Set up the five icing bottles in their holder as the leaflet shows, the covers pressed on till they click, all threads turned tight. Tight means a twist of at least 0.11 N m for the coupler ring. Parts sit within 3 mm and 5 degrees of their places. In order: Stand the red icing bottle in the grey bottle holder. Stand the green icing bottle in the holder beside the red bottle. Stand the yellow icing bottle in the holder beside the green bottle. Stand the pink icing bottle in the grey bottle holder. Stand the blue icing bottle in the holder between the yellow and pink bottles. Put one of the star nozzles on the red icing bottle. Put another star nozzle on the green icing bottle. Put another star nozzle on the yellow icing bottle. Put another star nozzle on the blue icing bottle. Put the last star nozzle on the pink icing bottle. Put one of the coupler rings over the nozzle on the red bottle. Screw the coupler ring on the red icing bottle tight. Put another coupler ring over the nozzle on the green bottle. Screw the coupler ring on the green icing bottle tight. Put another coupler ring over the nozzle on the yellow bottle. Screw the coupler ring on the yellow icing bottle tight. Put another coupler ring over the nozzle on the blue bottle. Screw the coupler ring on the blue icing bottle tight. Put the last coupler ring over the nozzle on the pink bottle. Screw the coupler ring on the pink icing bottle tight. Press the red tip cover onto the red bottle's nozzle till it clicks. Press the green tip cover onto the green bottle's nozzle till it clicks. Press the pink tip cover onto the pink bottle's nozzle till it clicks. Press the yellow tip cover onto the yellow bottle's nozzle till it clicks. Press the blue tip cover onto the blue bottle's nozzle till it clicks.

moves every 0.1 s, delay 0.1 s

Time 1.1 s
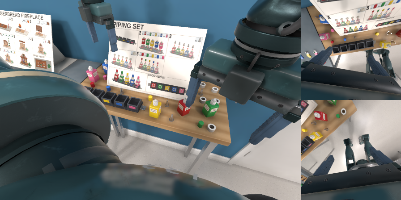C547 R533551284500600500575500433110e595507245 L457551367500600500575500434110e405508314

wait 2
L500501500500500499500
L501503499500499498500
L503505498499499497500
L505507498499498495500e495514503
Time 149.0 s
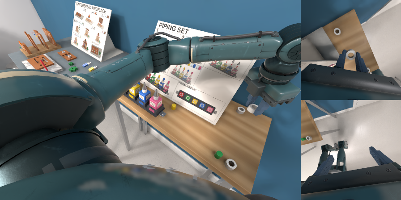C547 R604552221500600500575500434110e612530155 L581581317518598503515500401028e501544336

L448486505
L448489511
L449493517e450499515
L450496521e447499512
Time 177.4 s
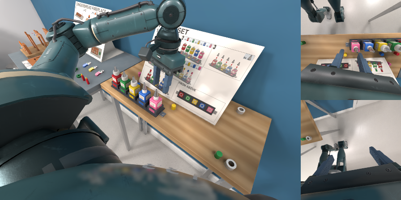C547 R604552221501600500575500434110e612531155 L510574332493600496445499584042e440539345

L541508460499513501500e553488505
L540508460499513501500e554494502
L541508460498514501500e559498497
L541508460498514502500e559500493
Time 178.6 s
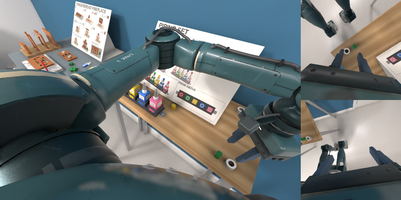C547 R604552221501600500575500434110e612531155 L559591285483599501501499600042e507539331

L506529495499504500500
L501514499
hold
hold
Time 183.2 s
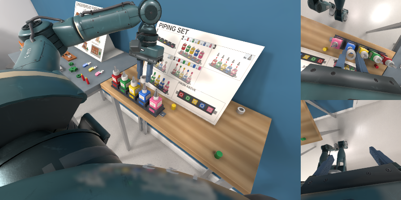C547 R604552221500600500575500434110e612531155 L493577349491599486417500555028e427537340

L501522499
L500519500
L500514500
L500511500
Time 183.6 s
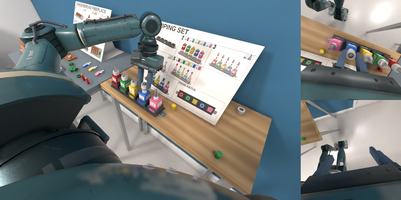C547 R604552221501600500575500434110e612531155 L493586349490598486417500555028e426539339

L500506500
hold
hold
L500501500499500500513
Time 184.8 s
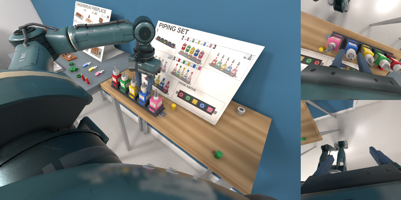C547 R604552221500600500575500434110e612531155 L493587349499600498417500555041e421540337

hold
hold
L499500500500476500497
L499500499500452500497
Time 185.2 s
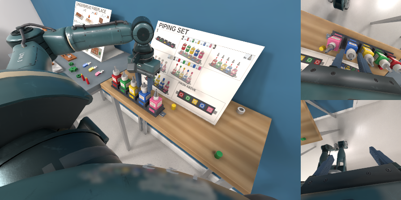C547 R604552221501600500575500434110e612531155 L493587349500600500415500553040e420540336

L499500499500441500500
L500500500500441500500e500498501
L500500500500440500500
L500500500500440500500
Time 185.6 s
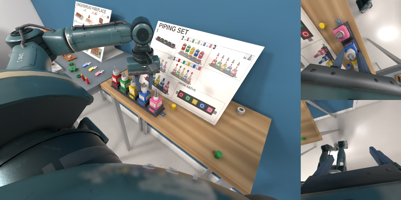C547 R604553221501600500575500434110e612531155 L493588349500600500404500473038e420540336

L500500500500439500500
L500500500500439500500
L500500500500440500500
Re500501500 L500500500500440500500e500497500
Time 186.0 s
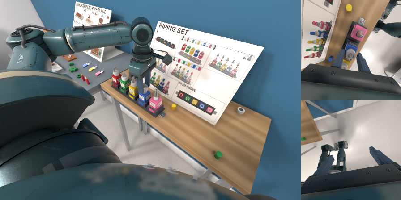C547 R604553221500600500575500434110e612531154 L493588349500600500460500409038e420540336

L500500500500440500500
L500500500500440500500
L500500500500440500500
L500500500500440500500
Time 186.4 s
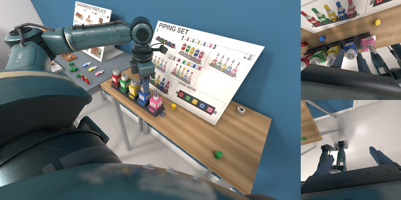C547 R604552221501600500575500434110e612531155 L493588349501600500544500410038e419540336

L500500500500440500500
L500500500500440500500
Re500500501 L500500500500440500500e500497500
L500500500500440500500
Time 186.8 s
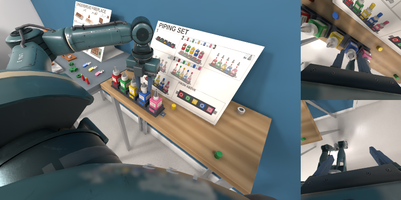C547 R604552221501600500575500434110e612531155 L493587349500600500597500475038e420540336

L500500500500440500500
L500500500500440500500
L500500500500440500500
L500500500501440500500
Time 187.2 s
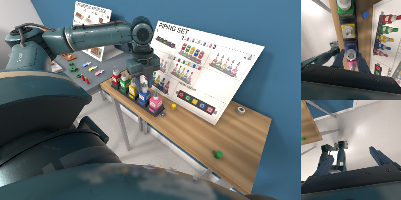C547 R604552221501600500575500434110e612531155 L493587349500600500582500558038e420540336

L500500500500440500500e500498501
L500500500500444500500
L500500500500464500500
L500501500500486500500
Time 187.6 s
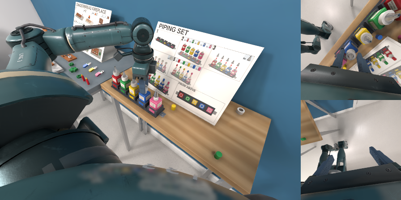C547 R604553221500600500575500434110e612531154 L493588349500600500514500599038e420540336

L500500500
hold
L500500500500502500487
L500500500500512500500
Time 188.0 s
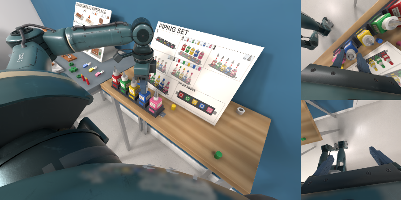C547 R604553221500600500575500434110e612531154 L493588349500600500510500600038e420540336

L500500500500525500500
L500500500500541500500
L500500500500553500500
L500500500500559500496
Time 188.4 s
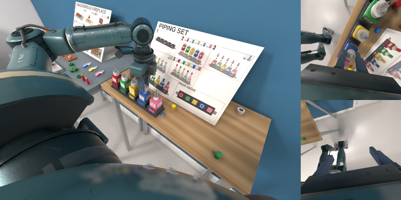C547 R604553221501600500575500434110e612531154 L493588349500600500551500586028e420540336

Re500501500 L500500500500560500500e500497500
L500500500499560500500
L500500500499560500500
L500500499500560500500
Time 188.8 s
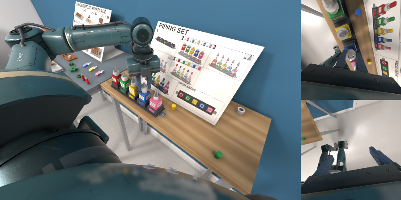C547 R604553221501600500575500434110e612531154 L493588349500600500599500517028e420539336

L500500499500560500500
L500500499499561501500
L500500500499560501500
L500500500499560500500
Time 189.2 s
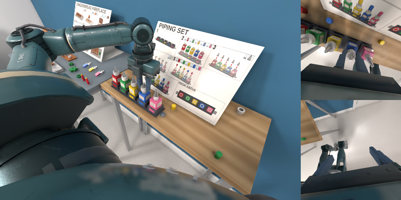C547 R604553221501600500575500434110e612531154 L493588349500600500576500436028e420540336

Re500501500 L500500500500560500500e499497499
L500500500500560500500
L500500500499561500500
L500500500499560500500
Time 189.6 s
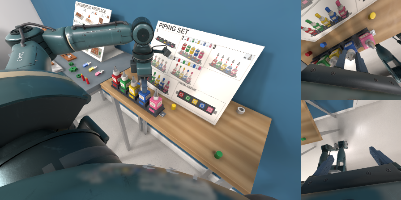C547 R604552221500600500575500434110e612531155 L493588349500600500500500400028e420539336

L500500499499560500500
L500500499500560500500
L499500499499560500500
L499500500499560500500e500498501
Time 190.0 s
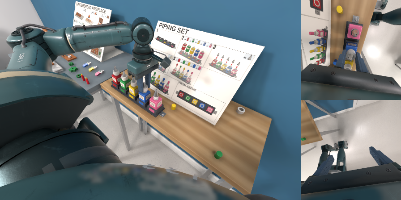C547 R604552221501600500575500434110e612531155 L493588349500600500424500435028e420540336

L499500500499560500500
L500500500500560500500
L500500500500560500500
L500500500500561500500
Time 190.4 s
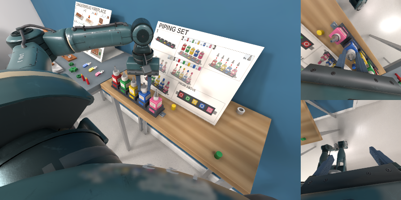C547 R604553221500600500575500434110e612531154 L493589349500600500401500516028e420540336

L500500500500560500500
L500500500500561500500e500498501
L500500500499557500500
L500500499499536500500
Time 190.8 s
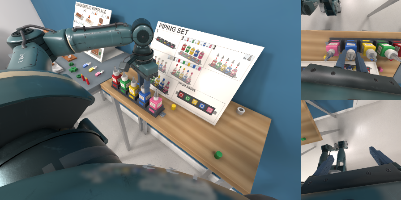C547 R604553221501600500575500434110e612531154 L493589349500600500448500586028e420541336

L500500499500514500500
hold
hold
L500500500500477500511
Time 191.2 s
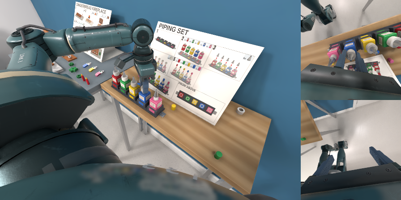C547 R604553221500600500575500434110e612531154 L493589349500600500468500595028e420541336

L500500500500453500500
L500500500500442500500
L500500500500442500500
Re500501500 L500500500500442500500e499497500
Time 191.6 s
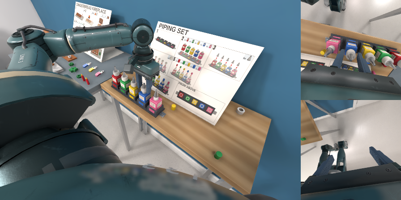C547 R604553221500600500575500434110e612531154 L493589349500600500418500557039e420541336

L500500500500442500500
L500499501501442500500
L500500500501442500500
L500500500500442500500
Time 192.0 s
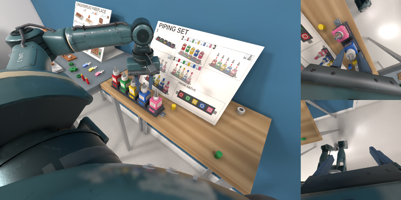C547 R604552221500600500575500434110e612531154 L493588349500600500403500478039e420540336

L500500500500442499500
L500500500500442500500
Re500501500 L500500500501442500500e500497500
L500500500501443500500
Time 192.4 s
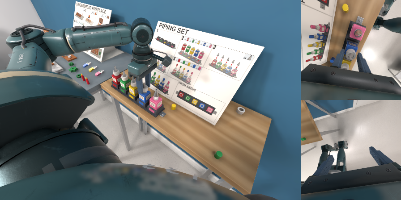C547 R604552221501600500575500434110e612531154 L493588349500600500451500413039e420540336

L500500500500442500500
L500500500500442499500
L500500500500442499500
L500500500500442500500
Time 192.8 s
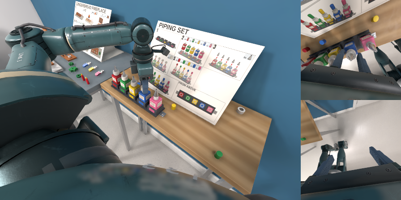C547 R604552221500600500575500434110e612530154 L493588349500600501532501405039e420540336

L500500500500442500500
L500500500500442500500e500498501
L500500500501442500500
L500500500501442500500
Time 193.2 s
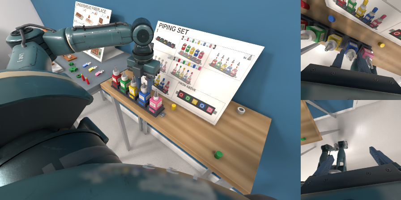C547 R604553221501600500575500434110e612531154 L493588349500600501592501460039e420540336

L500501500500442500500
L500500500500442499500
L500500500501442499500
Re500501500 L500500500501442500500e499497500
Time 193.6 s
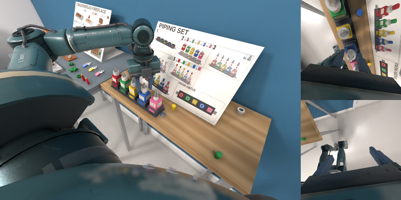C547 R604553221500600500575500434110e612531154 L493589349500600501591500542039e420541336

L500500500500442500500
L500499500500442499500
L500500500500446499500
L500500500500465500500
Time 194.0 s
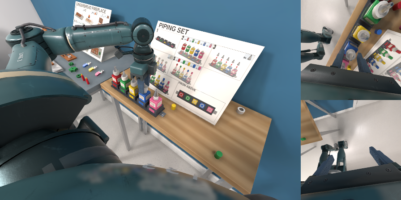C547 R604552221500600500575500434110e612530154 L493588349500600500530500595039e420540336

L500500500
L500500500500498500500
hold
L500500500500502500486
L500500500500512500500
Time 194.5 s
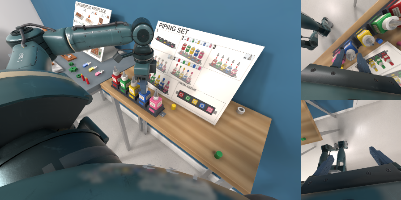C547 R604552221501600500575500434110e612530154 L493588349500600500509500600039e420540336

L500500500500525500500
L500500500500541500500
L500500499499553500500
L500500499499559500495e499498500
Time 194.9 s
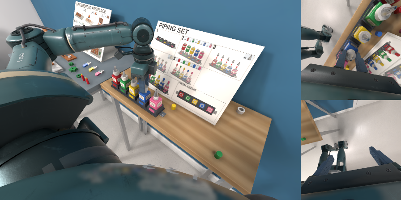C547 R604552221501600500575500434110e612530154 L493588349500600500542500591028e420540336

L500500500499561500500
L500500500499560500500
L500500500499560501500
L499500499500560500500
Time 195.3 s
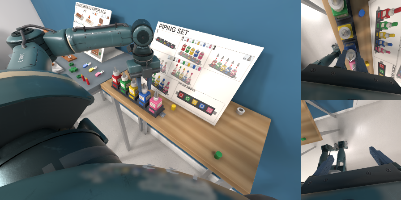C547 R604553221500600500575500434110e612531154 L493589349500600500596500528028e420541336

L499500499499560500500
Re500501500 L499500500499560500500e500497500
L500500500499561501500
L500500500500560501500
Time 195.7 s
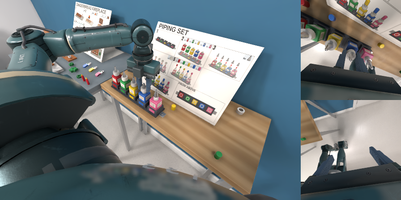C547 R604553221501600500575500434110e612531154 L493589349500600500583500444028e420540336

L500501499500560500500
L500500500499560500500
L500500500499560500500
L500501500499560500500
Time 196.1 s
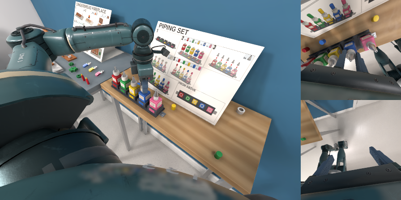C547 R604552221501600500575500434110e612530154 L493589349500600500511500401028e420540336

Re500501500 L500500499499561500500e500498500
L500500499499560500500
L499500499499560500500
L499500499499560500500
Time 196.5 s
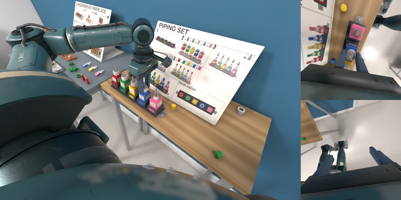C547 R604552221500600500575500434110e612530154 L493588349499600500431500427028e420540336

L499500500499560500500
L499500500499560501500
L500500500500560501500e501499502
L500500500500560500500
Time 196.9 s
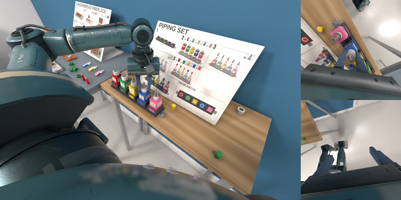C547 R604552221501600500575500434110e612530154 L493589349500600500400500505028e420540336

L500500500499560500500
L499500500499561500500
L500500500500557500500
L500500499500536500500
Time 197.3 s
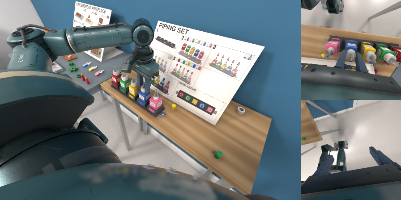C547 R604552221500600500575500434110e612530154 L493589349500600500440500580028e420540336

hold
hold
L500500500
L500500500499497500511e500497501
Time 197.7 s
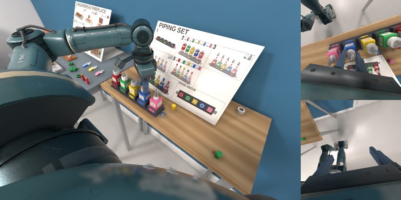C547 R604552221500600500575500434110e612530154 L493589349500600501468499595028e420541336

L500500500500477500500e500497501
L500500500500456500500
L500500500500444500500
L500500500500442500500
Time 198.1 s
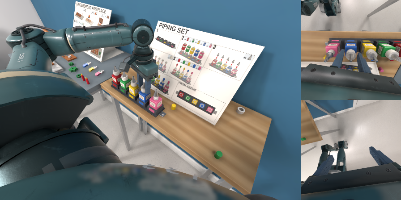C547 R604552221500600500575500434110e612530154 L493589349500600500432500573039e420540336

L500500500501442500500
L500500500501442500500
L500500500501442499500e498497500
L500500500500442499500
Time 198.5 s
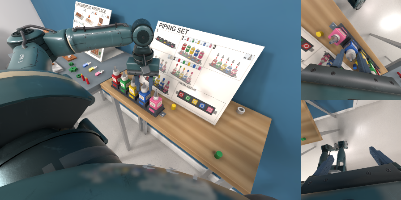C547 R604552221500600500575500434110e612530154 L493589349500600500400500499039e420541336

L500500500500442499500
L500501500500442500500
L500500500501442500500
L501499500501442500500
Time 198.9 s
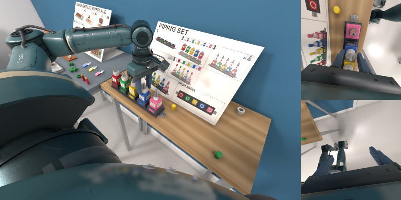C547 R604553221500600500575500434110e612530154 L493590349500600501434501425039e419541336

L500500500500443499500
Re500501500 L500500500500442499500e500497500
L500500500500442500500
L500499500500442500500
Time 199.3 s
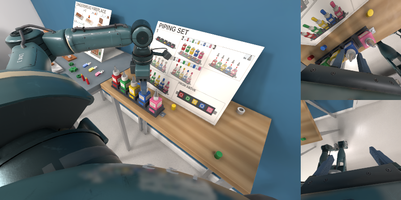C547 R604552221501600500575500434110e612530154 L493589349500600501512501401039e419540336

L500500500500442499500
L499500500501442499500
L500500500501443500500
L500500500500442500500
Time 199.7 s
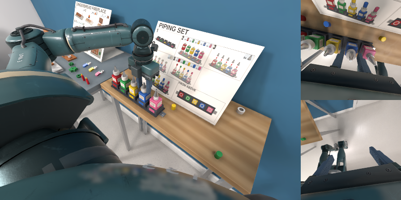C547 R604552221501600500575500434110e612530154 L493589349500600502582501442039e420540336

L500500500500442499500e500498501
L500500500500442499500
L500500500500443499500
L500501500500442500500
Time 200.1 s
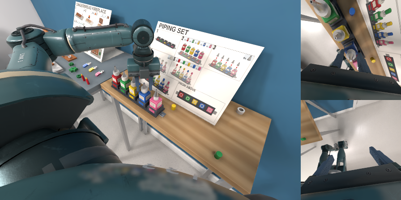C547 R604553221501600500575500434110e612530154 L493589349499600501598500522039e420540336

L500500500501442500500
L500500500501442500500e499498501
L500500500500442499500
L500500500500446499500
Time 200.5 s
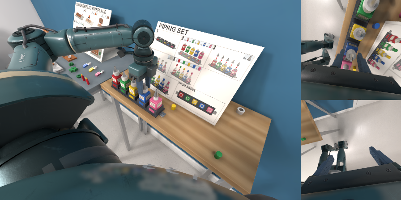C547 R604553221500600500575500434110e612530154 L493590349499600501549500587039e420541336

L500500500500465500500
L500500500
hold
hold
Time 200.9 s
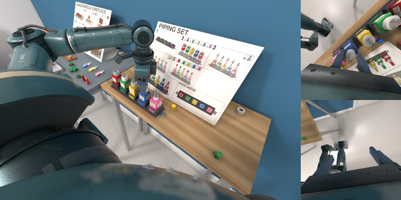C547 R604553221500600500575500434110e612530154 L493590349499600500510500599039e420541336

L500500500500512500486
L500500500500526500500
L500500500500542500500
L500500500499553500500
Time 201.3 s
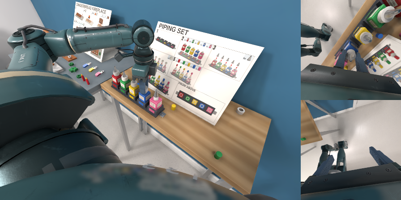C547 R604553221500600500575500434110e612530154 L493590349499600501534500594029e420541336

Re500501500 L500500500499558500500e499497500
L500500499499560500495
L500500499499560500500
L500500499499561500500
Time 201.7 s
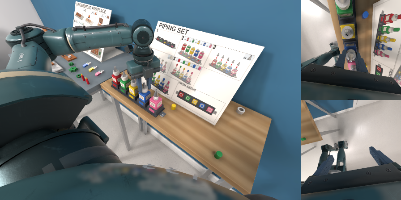C547 R604552221500600500575500434110e612530154 L493589349500600501593500537028e420540336

L499500500499560501500
L499500500499560501500
L500500500499561501500
L500500499499560500500
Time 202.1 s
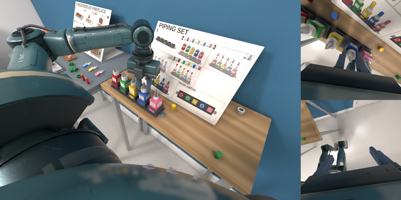C547 R604552221500600500575500434110e612530154 L493589349499600500588501453028e420540336

Re500501500 L500500499499560500500e500497500
L499500500499560500500
L499500500499560500500
L500500500499560500500
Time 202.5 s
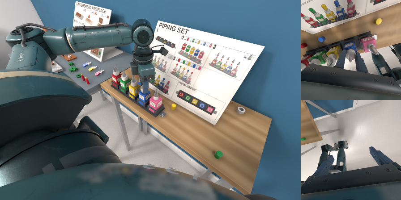C547 R604552221500600500575500434110e612530154 L493589349500600500521500402028e420540336

L500500499499560501500
L500500499499560501500
L499500499499560500500
L499500499499560500500e500498501
